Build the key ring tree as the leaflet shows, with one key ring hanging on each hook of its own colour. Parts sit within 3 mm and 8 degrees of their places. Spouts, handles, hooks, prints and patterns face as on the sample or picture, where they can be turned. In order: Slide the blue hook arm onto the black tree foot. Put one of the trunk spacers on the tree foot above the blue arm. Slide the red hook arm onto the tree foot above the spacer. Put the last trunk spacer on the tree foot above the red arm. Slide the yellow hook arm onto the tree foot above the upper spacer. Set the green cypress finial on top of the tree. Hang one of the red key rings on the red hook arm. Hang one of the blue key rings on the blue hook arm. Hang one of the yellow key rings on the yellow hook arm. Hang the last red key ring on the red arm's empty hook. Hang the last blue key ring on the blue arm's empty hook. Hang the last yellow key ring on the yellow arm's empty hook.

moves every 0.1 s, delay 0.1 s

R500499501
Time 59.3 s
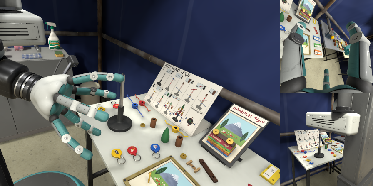C527 R484558326595530495494502400158t500410647i585472647m553573647r447573647l415472647e432438316

Ri502499499l498499499
Ri510497495l490497495
Ri519494490l481494490
Ri518494489l482494489
Ri517495487l483495487
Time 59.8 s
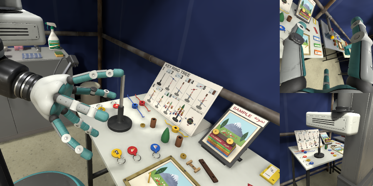C527 R484557326595530495494502400158t500410647i596469642m553573647r447573647l404469642e432438316

hold
R500500501i509497492l491497492
hold
Ri504498496l496498496
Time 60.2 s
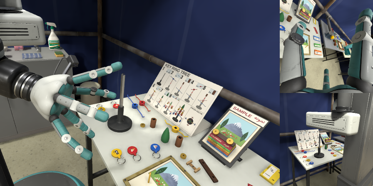C527 R484558326595530495494502400158t500410647i610464632m553573647r447573647l390464632e432438316

R503498504499497499500t500504500m498497500r502497500
R508497510497491499500t500507500m496494500r504494500
R514498518494485498500t500510500m494492500r506492500
R519501525493479497500t500510500m494492500r506492500
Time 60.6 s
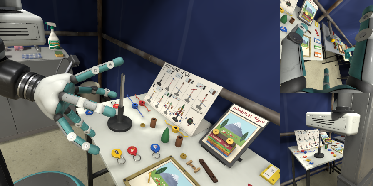C527 R487557329596528503504499400152t500416647i612463629m549568647r451568647l388463629e433438317

R521505529492475497500t500508500m494492500r506492500
R520507529491473496500t500506500m494492500r506492500
R517508529490473496500t500505500m494491500r506491500
R515509529489474496500t500506500m494491500r506491500
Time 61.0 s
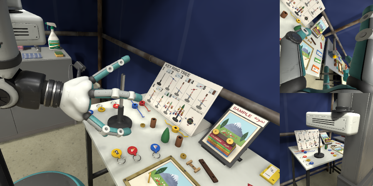C527 R496559342590526535540485410128t500427647i612463629m542558647r458558647l388463629e439441319

R514510529489474496500t500507500m494491500r506491500
R513511529489474496500t500508500m493491500r507491500
R512512528488474496500t500508500m493491500r507491500
R511512527488474495500t500508500m493491500r507491500
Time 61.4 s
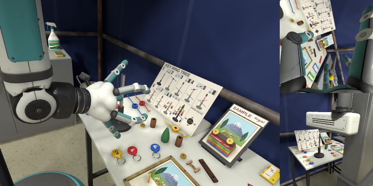C527 R501564355572529564570467436104t500436647i612463629m534547647r466547647l388463629e447445323

R510512527488474495500t500508500m493491500r507491500
R509512527488475495500t500508500m493491500r507491500
R508512527488475494500t500509500m493491500r507491500
R508512527488475494500t500509500m493490500r507490500
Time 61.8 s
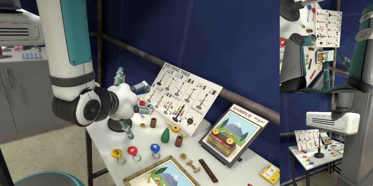C527 R505570368545537581584452475079t500446647i612463629m526536647r474536647l388463629e456448330

R507513526487475494500t500510500m493490500r507490500
R506512526488475494500t500511499m497495499r503495499
R506512527488475493500t500511499m497496499r503496499
R506513527488475493500t500511500
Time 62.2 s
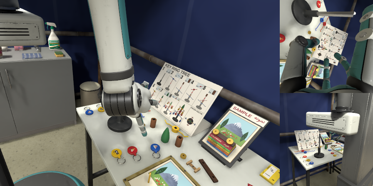C527 R508577379517550585581443517055t500459647i612463629m519526647r481526647l388463629e465450341

R505513527488475493500t500502499m498497499r502497499
R504513527488475492500t500510496i496502503m493490496r507490496l504502503
R503513527489475492500t500502500i501500500m500500501r500500501l499500500
R503513527489475492500t500501501
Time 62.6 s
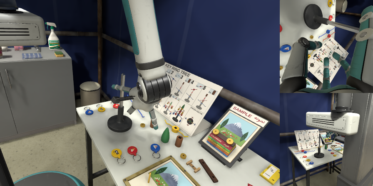C527 R509583390494563578562441552042t500467645i611464630m516522645r484522645l389464630e471451354

R502514527489475491500t500497501m502503501r498503501
R501514528490475491500t500501501m501502500r498502500
R501514528491475491500m501501500r499501500
R501514528491475491500
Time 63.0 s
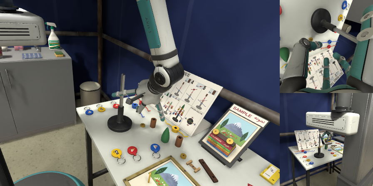C527 R510591403474577558524447581044t500468646i613463629m517524646r483524646l387463629e476453369

R500514528491474491500
R499514529491474490500
R499514529492475490500
R498515529493475490500
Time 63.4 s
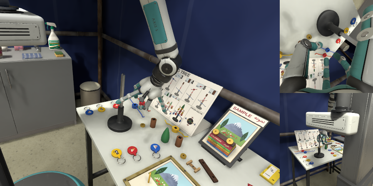C527 R510598415467588535482458589044t500469647i613463629m518524646r482524646l387463629e477456385

R498515529494474490500
R498515530494474490500
R497515530494474489500
R496516530495474489500
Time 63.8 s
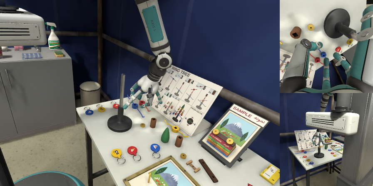C527 R510605428472595514442472577044t500469647i613463629m518524646r482524646l387463629e476459401

R496516531496474490500
R496516531497474490500
R496515531498474490500
R495516531498473490500
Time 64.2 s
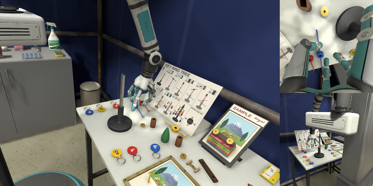C527 R509613441485599499413487548044t500469647i613463629m518524646r482524646l387463629e472463416

R494516531499474490500
R494515531500475491500
R495514526500479493500
R497511518500485494500
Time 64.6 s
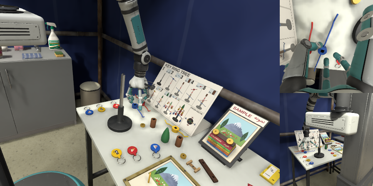C527 R507619454498600494401499515044t500469647i613463629m518524646r482524646l387463629e466468428

R498507510501492497500
R499502503501497499500
hold
hold
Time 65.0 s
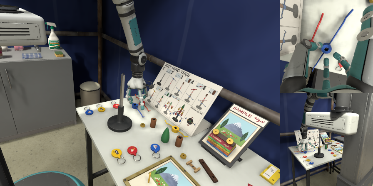C527 R506623459504600495400504499044t500469647i613463629m518524646r482524646l387463629e464471432

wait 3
R500498498
hold
hold
R499501499
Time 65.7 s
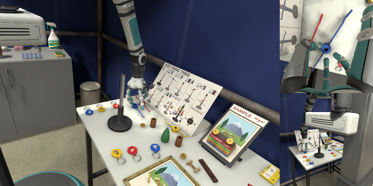C527 R506623459504600495400504500044t500469647i613463629m518524646r482524646l387463629e464471432

R499508499
R499515500
R499516499
R500513499t500502500m499499500r501499500
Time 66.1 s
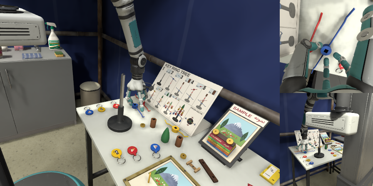C527 R506626459504600495400504500044t500469647i613463629m518524646r482524646l387463629e465474432

R500507499t500505500m497496500r503496500
Rt500508500m495493500r505493500
R500499499t500505500m497496500r503496500
Rt500505500m497496500r503496500
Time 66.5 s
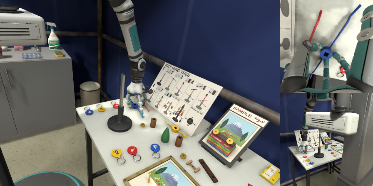C527 R506631459504600495400504500036t500474647i613463629m515521647r485521647l387463629e465478433

Rt500503499m499499499r501498499
Rt500506497i497501503m497496498r503496498l503501503
Rt500509495i494502505m495494496r505493496l506502505
R499498499i494502505m495493496r505493496l506502505
R499494499i494502505l506502505
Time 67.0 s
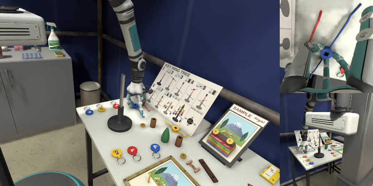C527 R506631459504600495400504500032t500477647i610464631m514519647r486520647l390464631e465478433

R500488499i494502505l506502505
R498480499500499500500i494502504l506502504
R496471497499498500500i494502504m496494497l506502504
R492460493499497501500i494502504l506502504
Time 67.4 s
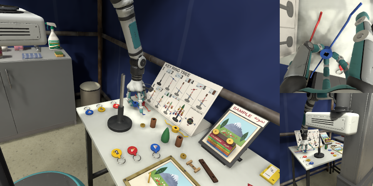C527 R506626459505600495400504499031t500477646i603467637m514519646r486519647l397467637e464473432

R487451489498495503500i493502504l507502504
R485446484498494503500i493502504l507502504
R485446480498493503500i493502504l507502504
R486446476498493503500
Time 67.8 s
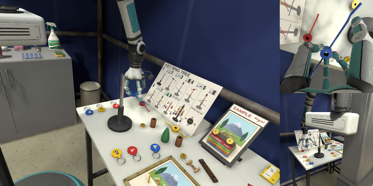C527 R501605455503600493400502492031t500477646i595469642m514519646r486519647l405469642e460454429

R486447474498493503500
R487449470499493502500
R488451467500493501500i498501501m495495497l502501501
R488453464501493500500
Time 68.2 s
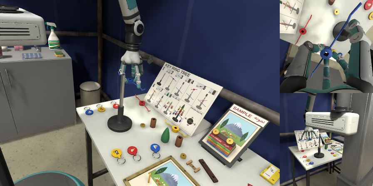C527 R495582443501600491402499481031t500477646i590470645m514519646r486519647l410470645e451432419

R489456461502494499500
R490461458502494498500
R491468457502495497500
R493483465502496497500
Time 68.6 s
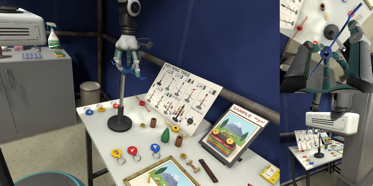C527 R490563427504600494404502471031t500477646i589471645m514519646r486519647l411471645e439415403

R495496476501497499500
R499501488
hold
hold
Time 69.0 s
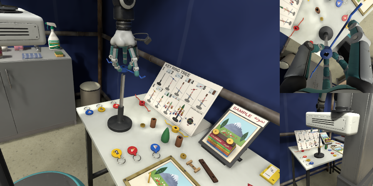C527 R488559416506600497406505467031t500477646i589471645m514519646r486519647l411471645e434411396

hold
R498503499
R498508499501500501500
R499511499
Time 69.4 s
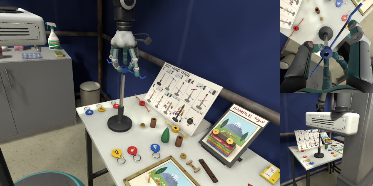C527 R488560416506600497406505467031t500477646i589471645m514519646r486519647l411471645e435411396

R500512499
R499515499
R499518500498500500500
R499517500494500500500
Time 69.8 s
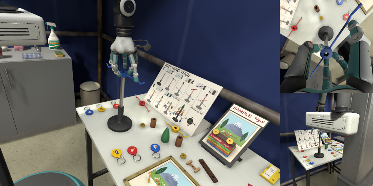C527 R488566416505600497406504467031t500477646i589471645m514519646r486519647l411471645e440414398

R500515501491500500500
R500515501488500501500
R500515501487500501500
R500516501487500501500
